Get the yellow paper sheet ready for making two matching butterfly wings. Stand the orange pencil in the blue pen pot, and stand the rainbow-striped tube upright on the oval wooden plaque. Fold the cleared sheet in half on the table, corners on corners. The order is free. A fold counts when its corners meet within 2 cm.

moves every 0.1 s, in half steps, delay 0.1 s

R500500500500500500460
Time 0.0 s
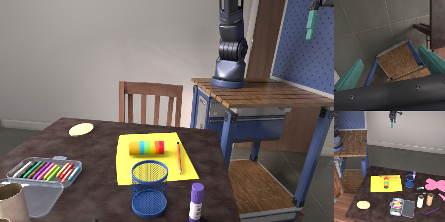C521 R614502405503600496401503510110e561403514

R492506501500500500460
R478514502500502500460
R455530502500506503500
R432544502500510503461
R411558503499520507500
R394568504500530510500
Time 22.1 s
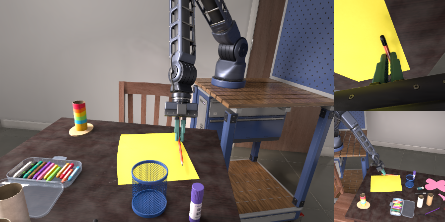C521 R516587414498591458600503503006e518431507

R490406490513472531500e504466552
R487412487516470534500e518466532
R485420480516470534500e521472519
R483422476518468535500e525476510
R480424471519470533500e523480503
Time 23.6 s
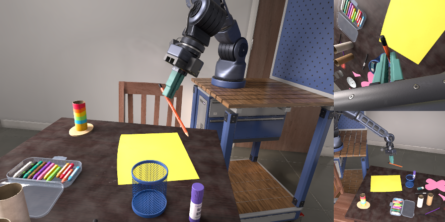C521 R503543395458589484559540570006e524423511

R466452440532472524500
R468456438532472524500
R466458437532472524500
R465462436534472522500
R463464434536474522500e510550434
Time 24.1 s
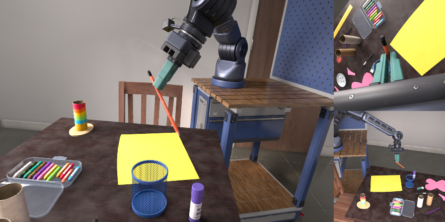C521 R496534382446584494538530588006e526429500

R464470433538474520500
R465472428538474520500
R460476422536476519500
R455480412535478518500
R454490407526484513500
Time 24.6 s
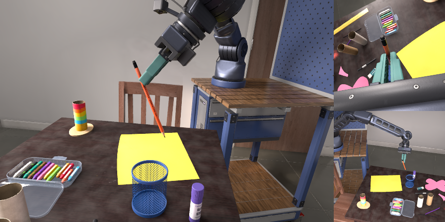C521 R487527366435576506517507598006e530444482

R458502409518490509500
R468516431
R481526457
R489524481
hold
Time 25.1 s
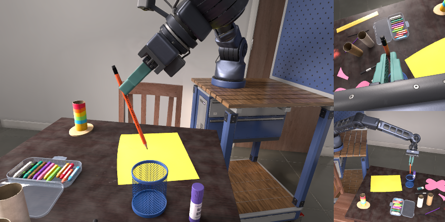C521 R481529354432573509513500599006e533457470

R498506499
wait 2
R503514500e492508501
R503532500
R506562499
R507586501
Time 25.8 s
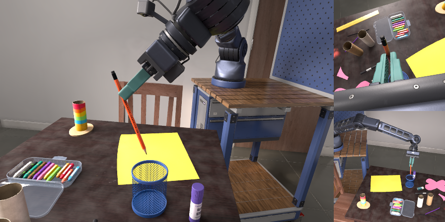C521 R481533353432573509513500599006e532460469

R514606498
R521620499
R528614497e498548478
R528600497
R525574497
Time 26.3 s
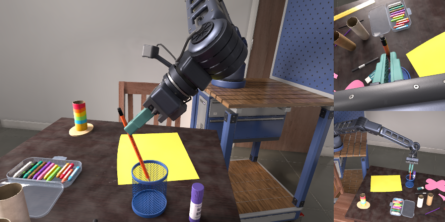C521 R484552353432572509513500599006e532467465

R520550498500500500521
R511528499
R506512499
hold
hold
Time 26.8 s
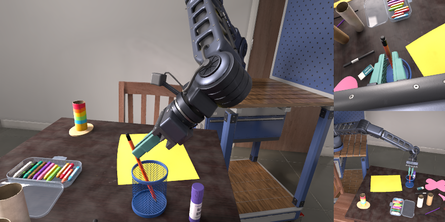C521 R488563352432572509512500599024e532472463

hold
hold
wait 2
R507484498
R516468500
R530440504500498497500
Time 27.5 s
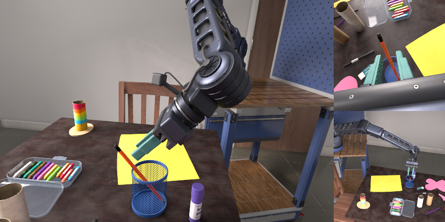C521 R489561352432572509512500599027e533471463

R537418514501498496500
R537406540503496487500e487416554
R530404568502494478500e467400579
R516420598504492470500e442394607
R507444616504490463540
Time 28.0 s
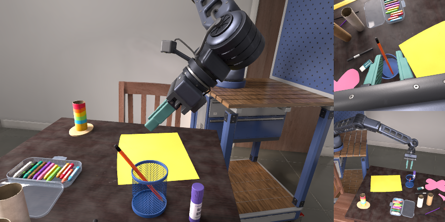C521 R495545361438578507509498600027e530455474

R500482628505488458540
R496518630504486457540
R495556624502486456540
R495582614501486457540e407496600
R498602601501486457540
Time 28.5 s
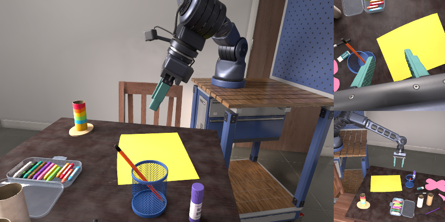C521 R495546383459591505500495600070e518443493

R498614591501484457532
R500620582500484456500
R501624575498484458500
R502626568497486462500e407582558
R502626558496488466500
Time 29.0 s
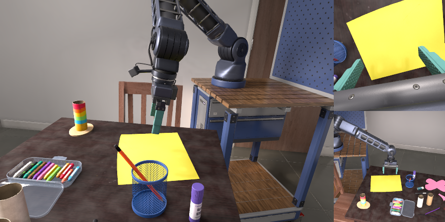C521 R494569401487599502488497599110e499450508

R502622545497492475500
R499612533
R501590518
R501568508
R500540503
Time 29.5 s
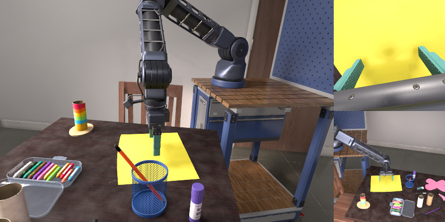C521 R495592408500600500483500599110e487465514

hold
hold
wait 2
R500506500
R500514500
R500518500
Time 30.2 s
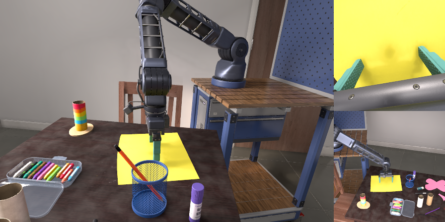C521 R495596409500600500483500599110e486468513

R500516500
R500510500
hold
hold
R500504500500498500497
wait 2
